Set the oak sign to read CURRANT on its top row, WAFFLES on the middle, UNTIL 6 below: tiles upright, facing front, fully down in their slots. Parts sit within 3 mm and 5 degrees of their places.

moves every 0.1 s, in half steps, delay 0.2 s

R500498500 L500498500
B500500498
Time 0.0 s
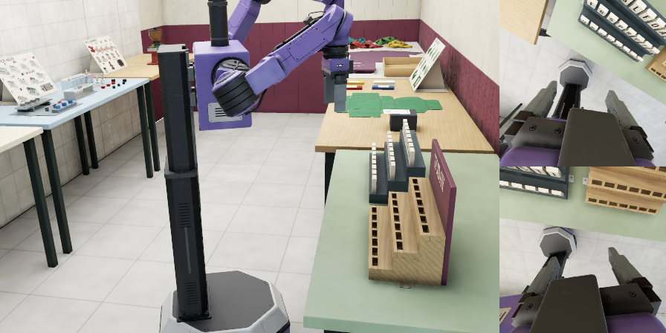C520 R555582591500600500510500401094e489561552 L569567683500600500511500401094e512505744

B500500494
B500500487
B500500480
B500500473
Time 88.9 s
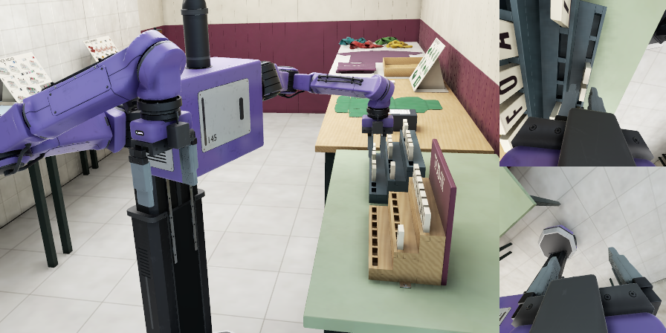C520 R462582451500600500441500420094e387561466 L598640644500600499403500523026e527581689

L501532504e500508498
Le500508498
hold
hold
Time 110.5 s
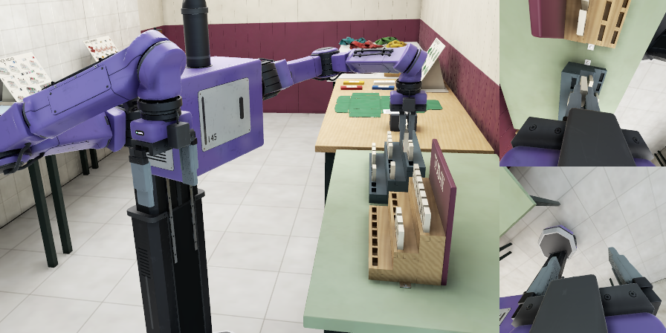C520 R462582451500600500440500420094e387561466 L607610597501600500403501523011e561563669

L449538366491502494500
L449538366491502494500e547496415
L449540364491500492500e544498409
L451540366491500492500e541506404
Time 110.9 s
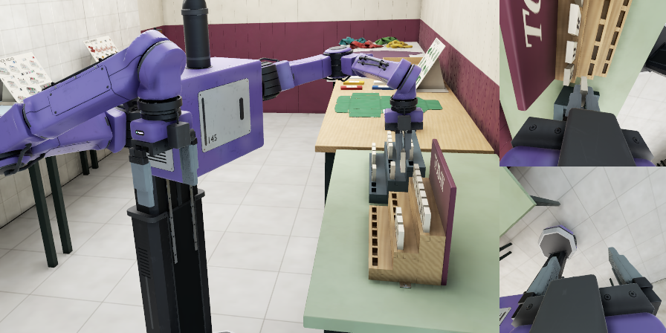C520 R462582451500600500441500420094e387561466 L597618572504600497403505523011e571561654

L454540373491500492500
L456540383491500494500
L464540405493500495500
L473536430
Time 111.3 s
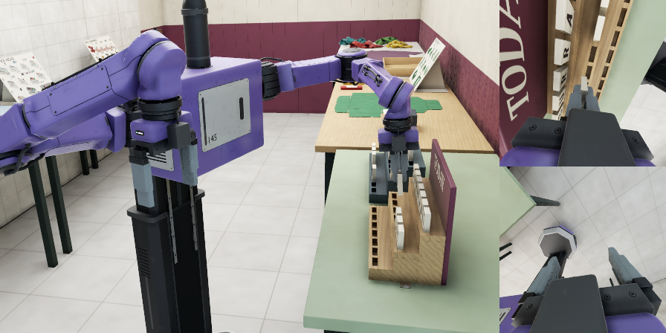C520 R462582451500600500440500420094e387561466 L590624553508599493403509523011e577561642

L484532456496500497500
L492526478
L498516491
hold
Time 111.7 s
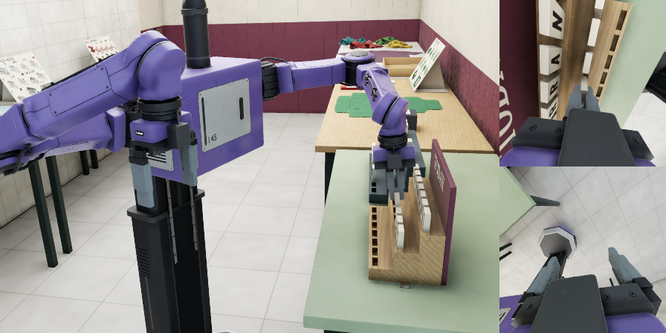C520 R462582450500600500441500420094e387561466 L586631541510599491403512523011e579563629

L500502500
hold
hold
hold
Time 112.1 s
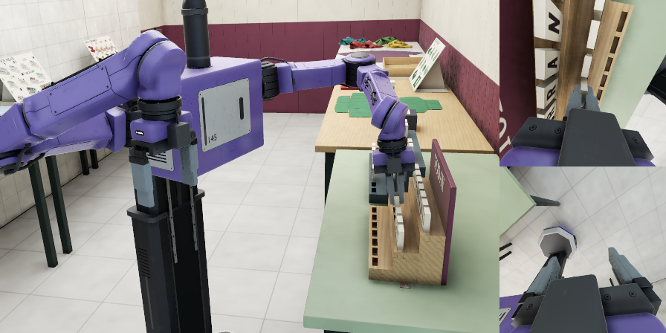C520 R462582451500600500440500420094e387561466 L586632541510599491403512523011e579563628

L500500500
L500504500
L500508502
L497508504
L495504507
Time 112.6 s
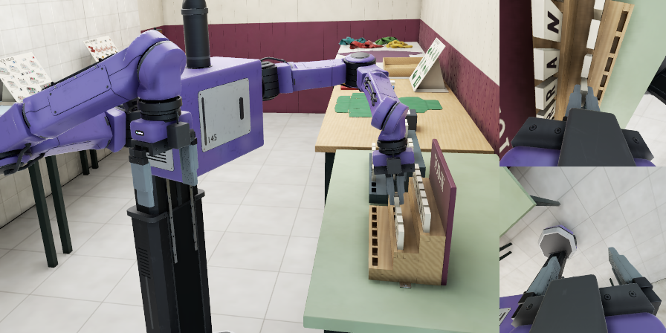C520 R462582451500600500440500420094e387561466 L586633541510599491403512523011e579563628

L497504507502500502500
L499504504505500507500
L502508500508500510500e502508480
L504510499512500511500e503508474
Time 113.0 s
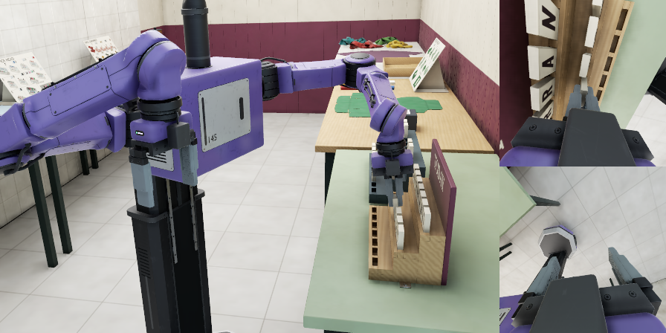C520 R462582451500600500440500420094e387561466 L585634541509599491403511523011e579564629

L505512497512500511500e503512476
L505510497510500510500e501506472
L504510499509500508500
L504508499505500505500
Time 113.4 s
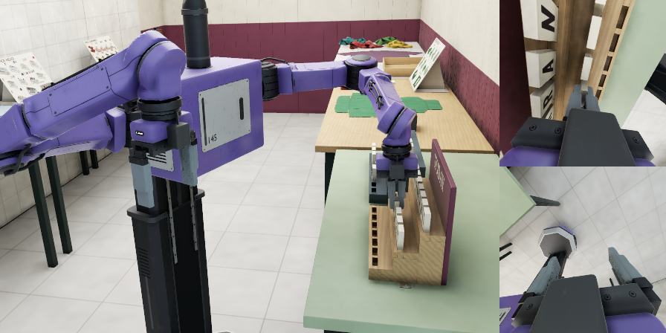C520 R462582450500600500440500420094e387561466 L586635541504600496403505523011e580565626

hold
L502502500502500502500
hold
hold
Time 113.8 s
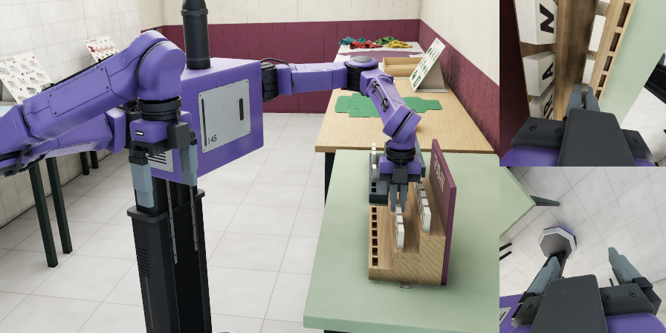C520 R462582451500600500441500420094e387562466 L586637540500600499403500523011e580565623

hold
L500500500500500498515
hold
L500498500
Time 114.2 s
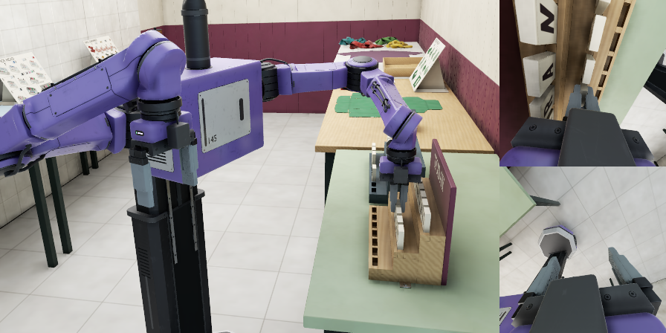C520 R462582451500600500441500420094e387562466 L586637540500600500403500523011e580565623

hold
L500486502
L501466506
L505450525
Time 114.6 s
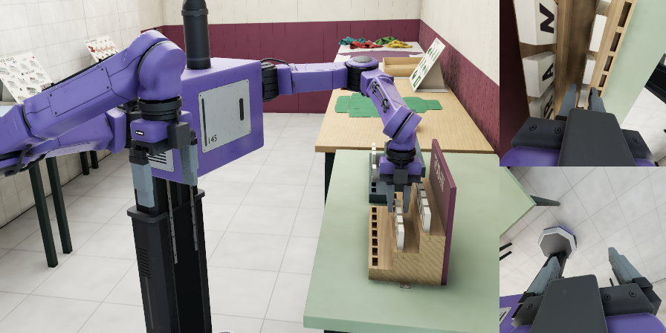C520 R462582451500600500441500420094e387562466 L586637540501600500403501523026e580565622

L515446560e494484562
L522454594e487494597
L530468620
L531480632
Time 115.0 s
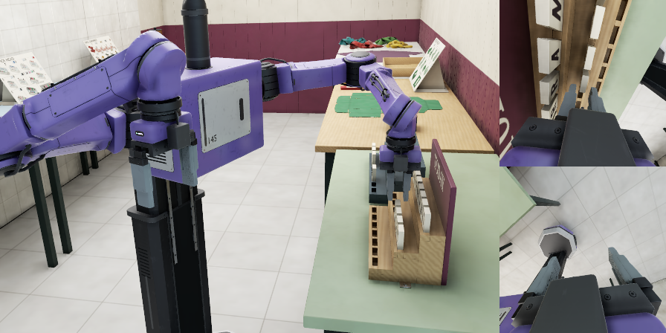C520 R462582450500600501440501420094e387561466 L588629548501600499403501523026e579562631

L532490637
L532494637
L532496637
L532498639
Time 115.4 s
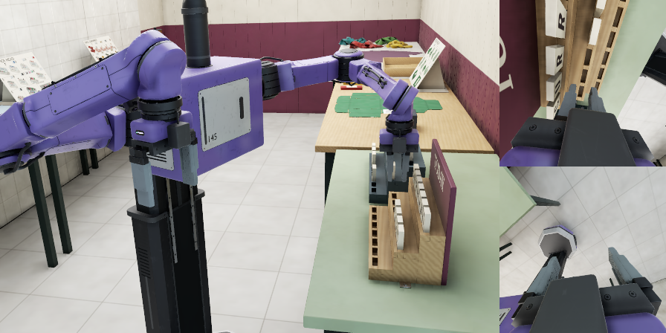C520 R462582451500600500441500420094e387561466 L594627570501600499403501523026e573563652

L532498639
L532500639
L532500637
L532500639
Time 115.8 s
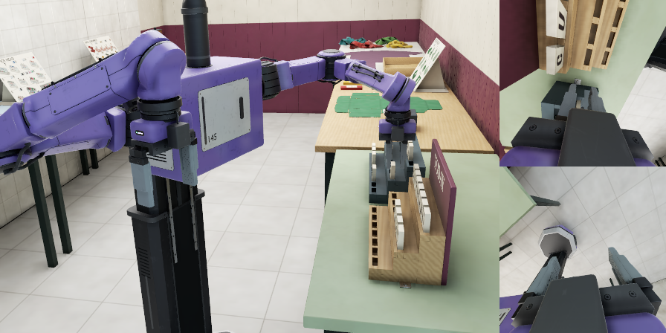C520 R462582451500600500440500420094e387561466 L599626593501600499403501523026e561565669

L532498639
L532498639
L532498639
L534498637
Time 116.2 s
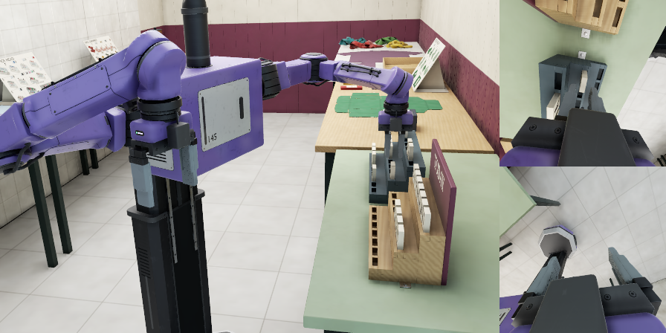C520 R462582451500600500440500420094e387561466 L604626616501600499403501523026e549569680

L532498637502500500500
L532498637
L532498637e462504519
L532498637
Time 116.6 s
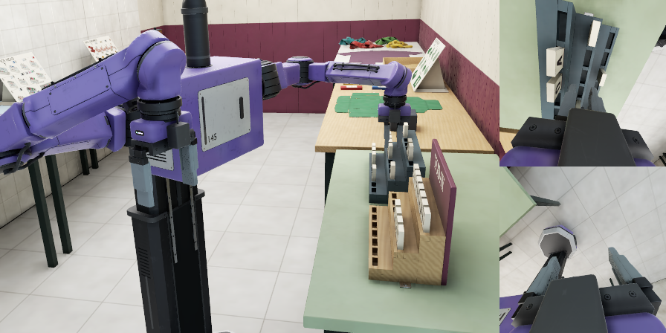C520 R462582451500600500440500420094e387561466 L609626636500600499403501523026e541571684

L532498637
L532500637
L532502637
L531508632
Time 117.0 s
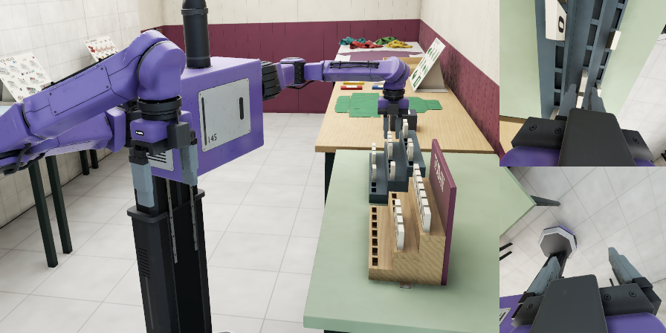C520 R462582451500600500440500420094e387561466 L615626659500600499403500523026e536572687

L530516628
L526528609
L519540579
L513546547
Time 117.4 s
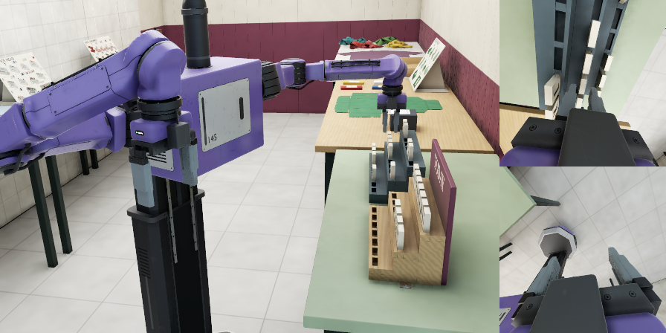C520 R462582451500600500441500420094e387561466 L620629683500600499403500523026e536573687

L508540524
L504528509
L502514500
hold
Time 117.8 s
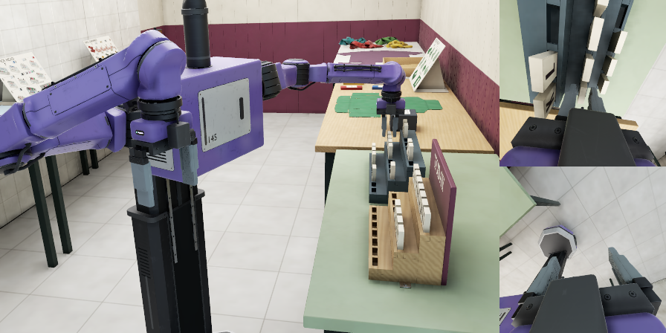C520 R462582451500600500440500420094e387561466 L622636690500600499403500523026e538573686

hold
hold
L500498500500500500474
hold
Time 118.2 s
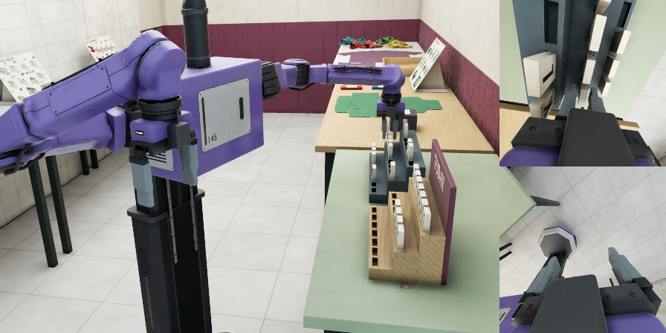C520 R462582451500600500440500420094e387561466 L622637690500600500403501523026e538574686

hold
hold
L500496500
L500478500
L500452500
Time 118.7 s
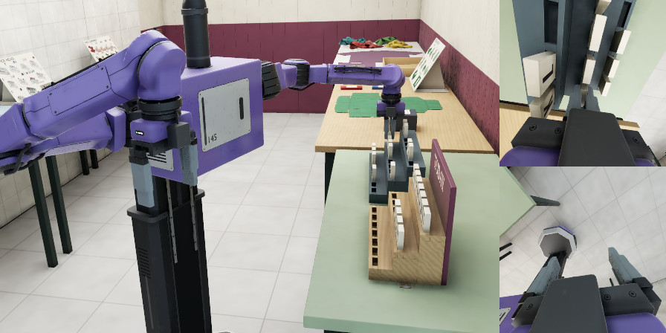C520 R462582451500600500441500420094e387561466 L622637690500600500403500523011e538574686

L499418494
L494394487
L490382466
L485384442
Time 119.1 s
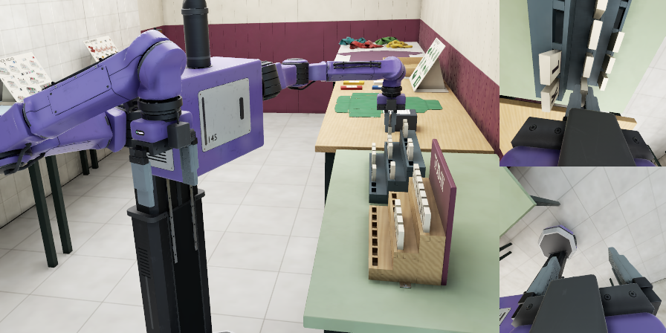C520 R462582451500600500440500420094e387561466 L622626689501600500403501523011e537573686

L478404412
L472430391
L468462373
L465488365
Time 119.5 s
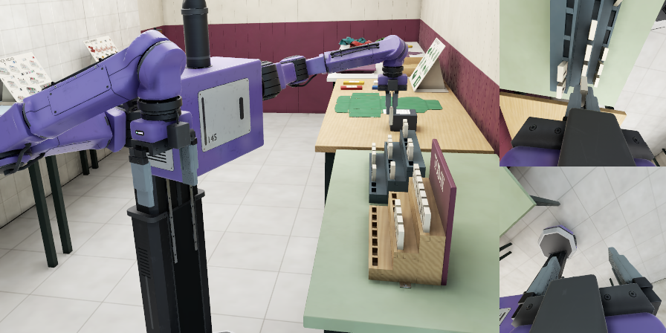C520 R462582451500600500440500420094e387561466 L619609676501600500403501523011e537571687

L464506361
L464516361
L464522361
L464524361
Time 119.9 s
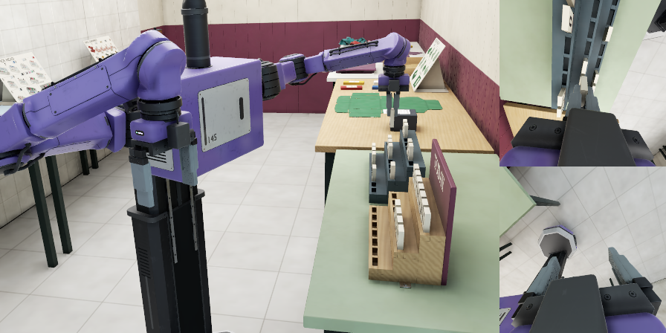C520 R462582451500600500441500420094e387561466 L613609654501600501403501523011e537570686

L464524361
L464524361496500499500
L464524361
L464524361494500497500
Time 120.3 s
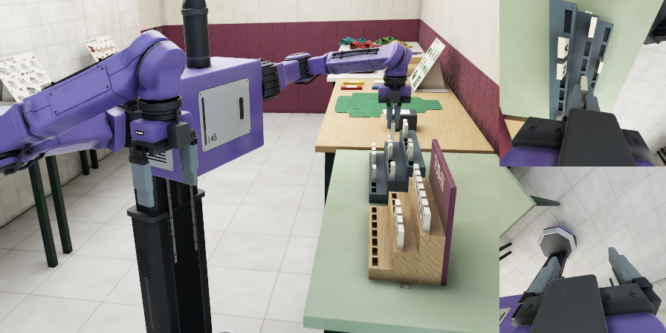C520 R462582451500600500441500420094e387561466 L607613631501600500403501523011e543568684

L466522361495500495500
L466524361493500495500
L466522361493500495500
L464524361493502495500
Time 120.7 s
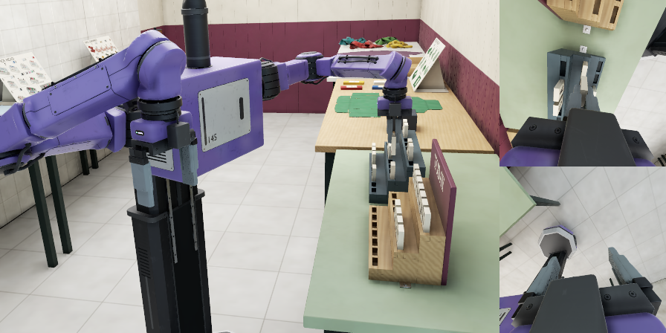C520 R462582451500600500441500420094e387561466 L602617608503600498403504523011e552567677

L466522361493500495500
L464524361493500495500
L466524361493500495500
L466526361e566500401
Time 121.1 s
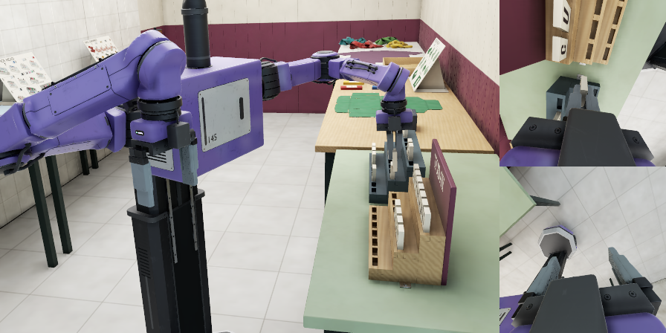C520 R462582451500600500441500420094e387561466 L596621585506600495403507523011e564565666

L467526367493500497500
L469528378493500497500
L475528399
L480530423496500497500
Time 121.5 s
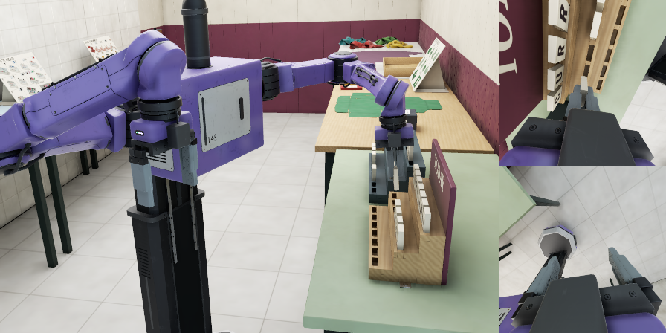C520 R462582451500600500441500420094e387561466 L591626562509599492403510523011e574565650

L487528453
L494524476
L498516491
hold
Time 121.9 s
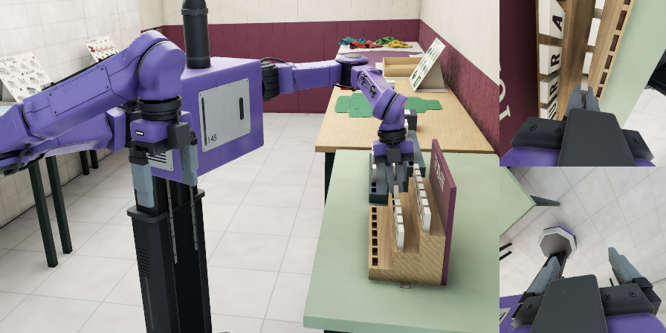C520 R462582450500600500441500420094e387561466 L588630553510599491403512523011e577566641

hold
hold
hold
L500502502
L500506502
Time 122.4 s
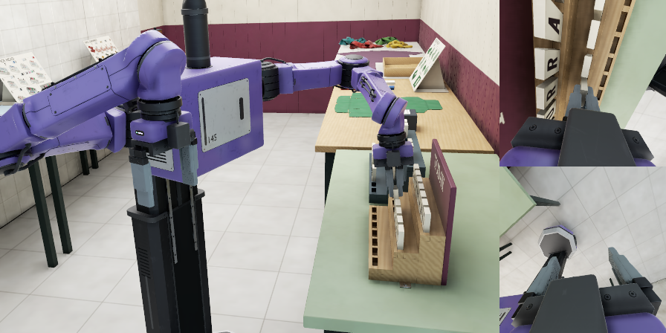C520 R462582451500600500441500420094e387561466 L588632552510599490403512522011e577566640

L499508504
L497506506
L497504507
L499506504504500503500
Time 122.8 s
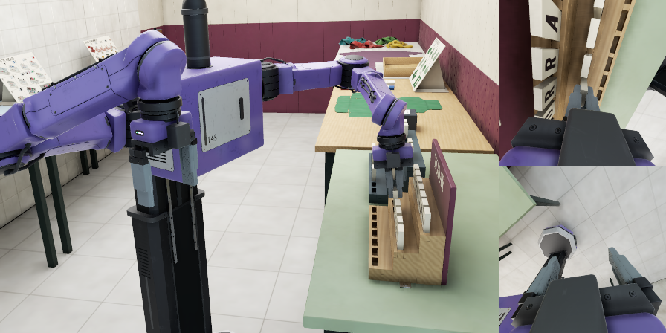C520 R462582451500600500440500420094e387561466 L588633552510599491403512523011e577567640

L502508502507500507500
L504510499510500510500e507506475
L504510499512500511500e507508473
L505510497512500511500
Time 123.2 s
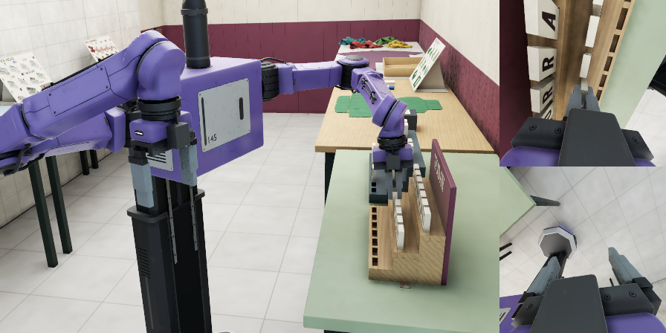C520 R461582450500600500440500420094e387561466 L588635552507600493403508523011e577567639

L505508497510500510500
L504508499507500507500
L502508498505500505500
hold
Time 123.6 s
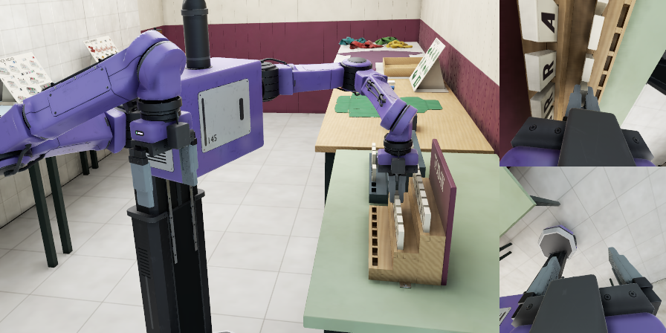C520 R462582450500600500441500420094e387561466 L589636552501600499403501523011e579568635

hold
hold
L500498500500500500515
hold
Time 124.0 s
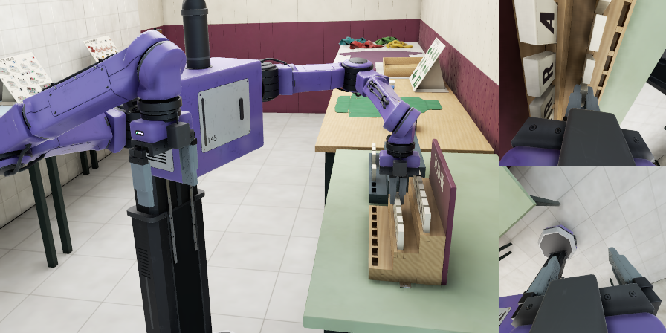C520 R462582451500600500441500420094e387561466 L589637552500600500403500523011e579568634

hold
L500498500
L500496500
L500478502
L501454504
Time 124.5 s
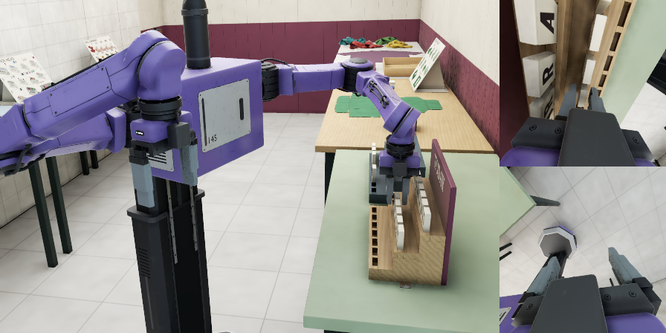C520 R462582451500600500441500420094e387561466 L589637552500600500403500523026e579568634

L510426520
L518410542
L529414569e481476568
L539430591e474490581
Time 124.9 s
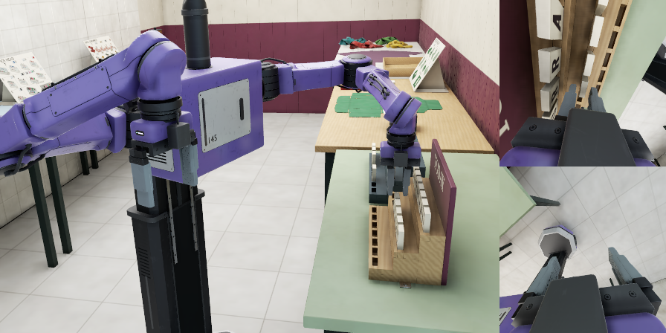C520 R462582450500600500440500420094e387561466 L590629553500600500403500523026e578565635

L546450607e469504586
L551466614
L551478616
L550486618
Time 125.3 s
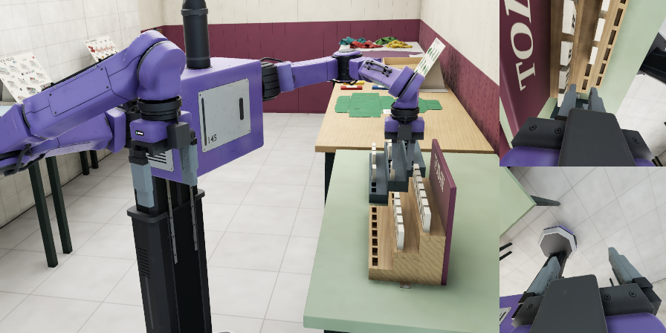C520 R462582451500600500440500420094e387561466 L597618571500600499403500523026e573563651

L550490618
L552494620
L552496618
L552500618
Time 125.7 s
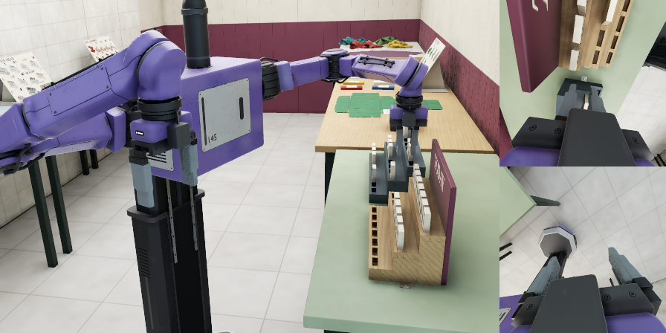C520 R462582451500600500440500420094e387561466 L606616590500600500403500523026e565564664

L551506616
L548516611
L538530589
L527542562
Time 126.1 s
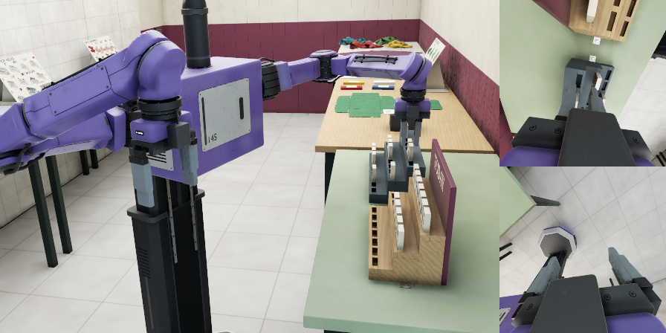C520 R462582451500600500440500420094e387561466 L615617610500600500403500523026e558566672

L514544533
L506538513
L502522502
hold
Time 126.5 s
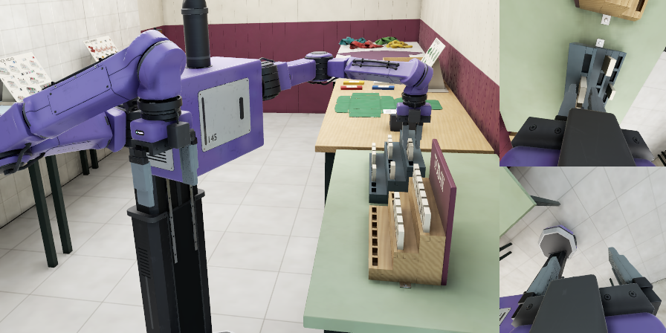C520 R462582451500600500440500420094e387561466 L618624618499600500403500523026e556567674

hold
hold
L500498500500500500474
hold
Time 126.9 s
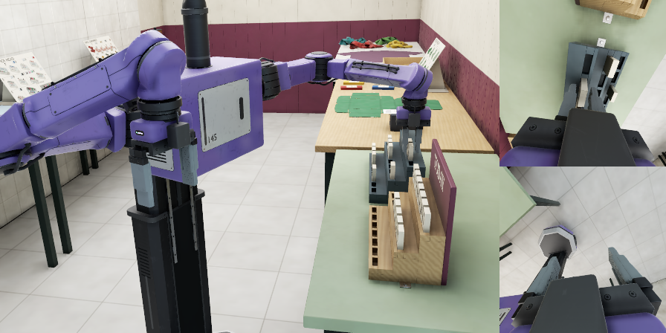C520 R462582451500600500440500420094e387561466 L618625618500600500403500523026e556567674

hold
hold
L500494500
L500476500
L498454498
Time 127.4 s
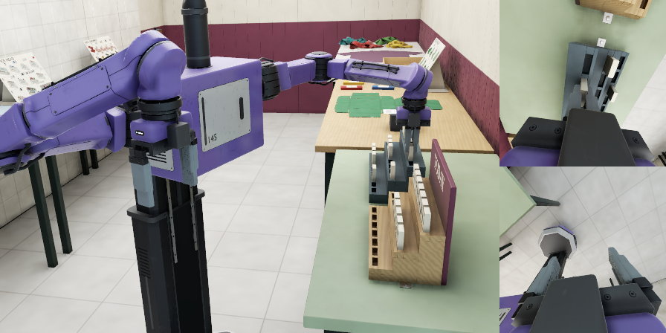C520 R462582451500600500441500420094e387561466 L618625618500600500403500523011e556567674

L487442475
L472444446
L457462418
L450484403
